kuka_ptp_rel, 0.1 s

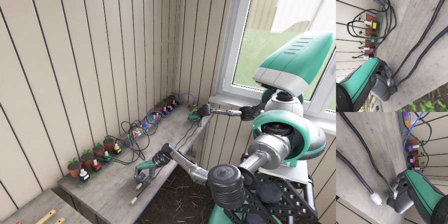R joints 41 29 -45 106 -4 -97 23, 537 -207 0, -2 -58 -81, 100 6 -7, 2, tips 17 33 107, 19 58 106, 6 44 74, -10 40 66, -22 39 59. L joints 82 73 -95 105 29 -65 40, 529 448 1, -7 58 -81, -100 -1 8, 0, tips 18 -35 105, 19 -57 107, 6 -43 73, -10 -40 66, -21 -39 59. Torso joints 196. Base. Camera 148 883 734, 43 -75 -50, -86 -51 3

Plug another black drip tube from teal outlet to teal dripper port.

R: PTP_REL {A1 -0.03, A2 0.04, A3 0.01, A4 0.09, A5 0.00, A6 -0.03, A7 0.01}
R: GRIP(0.0)
R: SET_index({index_x 0.0, index_y -1.1, index_z 0.0})
L: PTP_REL {A1 0.01, A2 0.06, A3 0.01, A4 0.09, A5 -0.02, A6 -0.03, A7 0.02}
L: SET_thumb({thumb_x 1.6, thumb_y -7.9, thumb_z -6.6})
L: SET_index({index_x 2.2, index_y 7.1, index_z -6.7})
L: SET_middle({middle_x 0.0, middle_y 0.1, middle_z -1.1})
